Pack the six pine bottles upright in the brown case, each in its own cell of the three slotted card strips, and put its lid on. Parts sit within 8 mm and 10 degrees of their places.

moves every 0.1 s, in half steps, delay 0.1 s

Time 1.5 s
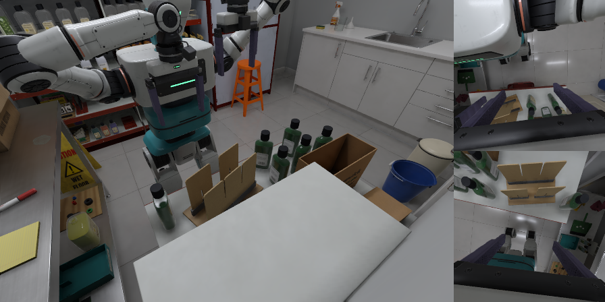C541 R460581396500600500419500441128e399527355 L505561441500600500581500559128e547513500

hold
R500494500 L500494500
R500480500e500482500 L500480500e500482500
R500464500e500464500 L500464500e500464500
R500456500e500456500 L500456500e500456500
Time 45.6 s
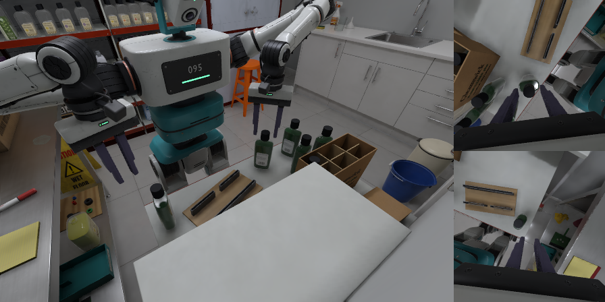C541 R435588338500600500433500426026e362540339 L529605401500600500404500527058e573516458

hold
L500500500
L500500498500500500468
hold
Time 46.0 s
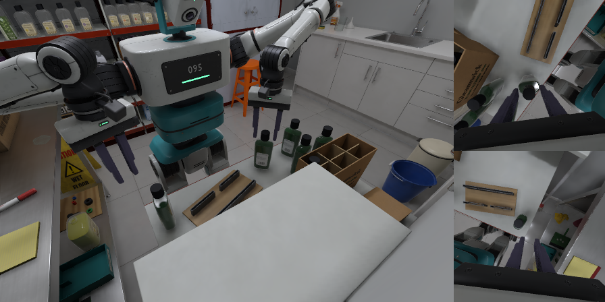C541 R435588338500600500433500426026e362540339 L529607401500600500404500527058e573517457

L500500500
hold
hold
hold
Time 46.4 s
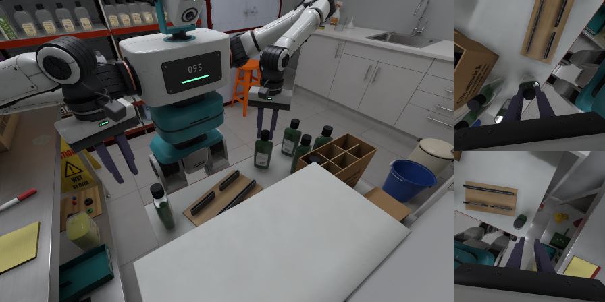C541 R435588338500600500433500426026e362540339 L530607401500600500404500527031e573517457

hold
L500500500500500500494
hold
hold
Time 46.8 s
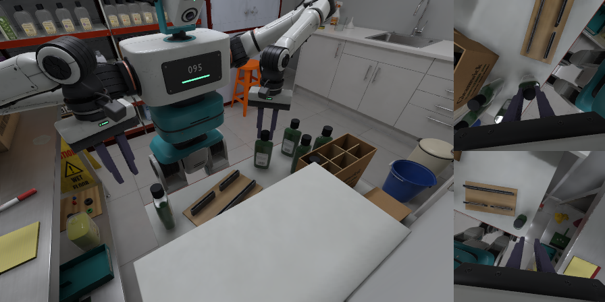C541 R435588338500600500433500426026e362540339 L530607401500600500404500527030e573517457

L500488500
L500472500
L500448498500498500500
L500424500500494500500
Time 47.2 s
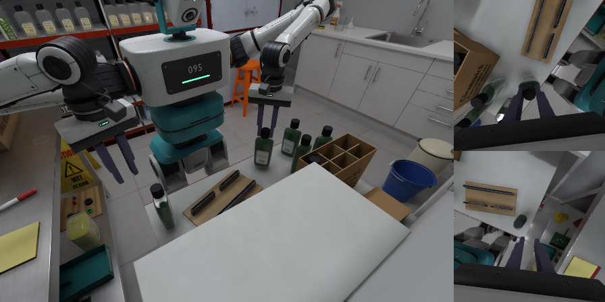C541 R435588338500600500433500426026e362540339 L530601401500600500404500527030e573515459

L500406500500488500500
L500396500500480500500e476460527
L504392496500474498500
L512392493500470498500
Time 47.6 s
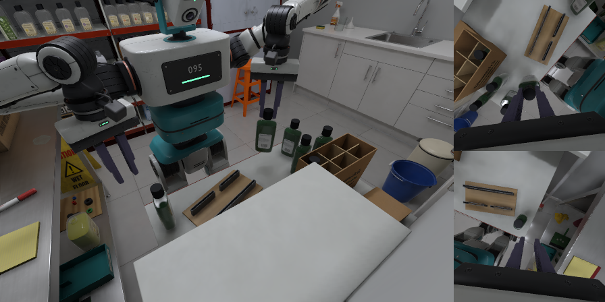C541 R435588338500600500433500426026e362540339 L530582401500600500401499516030e570510464

L527398484500470500500
L546410475500472500500
L564428464500472500500e485484491
L579446455498470498500e489488481
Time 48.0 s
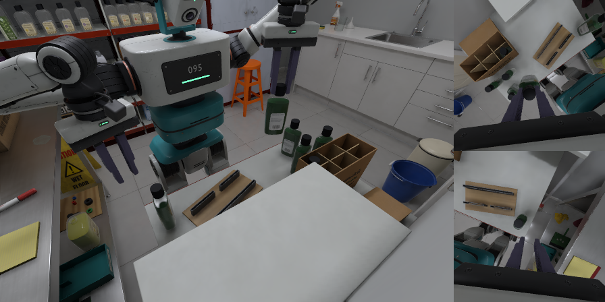C541 R435588338500600500433500426026e362541339 L539559395499600501400499491030e565503465

L589468450498470498500e496498472
L593488448500470498500e498504464
L596498446500470498500e499508456
L596500446498470498500e497510452
